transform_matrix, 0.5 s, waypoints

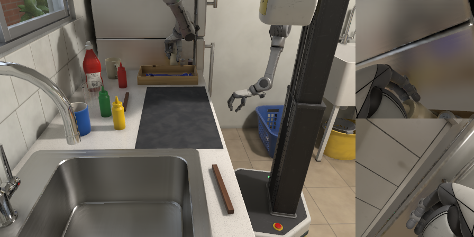R 179 -301 662, 26 0 -97, 97 1 26, 15, tips 16 35 135, 25 66 135, 7 66 135, -11 66 131. L 532 -205 989, 0 0 -100, -73 69 0, 52, tips 13 -16 134, 26 -84 136, 7 -84 135, -11 -44 69. Base. Camera 252 1232 1400, 16 -87 -47, -98 -18 0
right matrix: -0.005 0.965 0.262 0.179 1.000 0.005 -0.001 -0.301 -0.003 0.262 -0.965 0.662; gripper: 0.015; thumb: 0.016 0.035 0.135; index: 0.025 0.066 0.135; middle: 0.007 0.066 0.135; ring: -0.011 0.066 0.131
left matrix: -0.686 -0.728 -0.001 0.532 -0.728 0.686 -0.004 -0.205 0.004 -0.002 -1.000 0.989; gripper: 0.052; thumb: 0.013 -0.016 0.134; index: 0.026 -0.084 0.136; middle: 0.007 -0.084 0.135; ring: -0.011 -0.044 0.069
base: 0.000 0.000 0.000

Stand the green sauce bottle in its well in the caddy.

right matrix: -0.005 0.965 0.262 0.179 1.000 0.005 -0.003 -0.301 -0.004 0.262 -0.965 0.662; thumb: 0.016 0.035 0.134; middle: 0.006 0.066 0.135; ring: -0.011 0.065 0.131
left matrix: -0.686 -0.727 -0.001 0.532 -0.727 0.686 -0.005 -0.204 0.004 -0.003 -1.000 1.014; thumb: 0.013 -0.017 0.134; index: 0.025 -0.085 0.136; middle: 0.007 -0.085 0.135; ring: -0.011 -0.043 0.072
